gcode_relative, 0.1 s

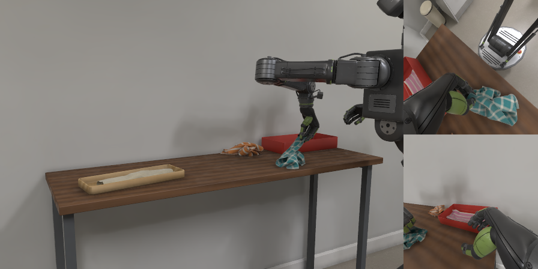R 409 -169 158, 5 75 -66, 98 8 17, 44, tips 15 17 124, 21 76 125, 4 77 126, -13 78 122, -27 79 110. L 367 171 106, 9 53 -84, 14 83 54, 0, tips 15 -44 122, 21 -57 125, 4 -56 124, -12 -51 121, -28 -53 110. Base. Camera -851 1285 376, 88 -45 -16, -46 -89 0

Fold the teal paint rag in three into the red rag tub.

T1 G91 G1 X0.0 Y0.0 Z0.0 A0.0 B0.0 C0.0 S44.6
T2 G91 G1 X1.6 Y-1.3 Z9.0 A-1.4 B0.2 C0.8 S0.0
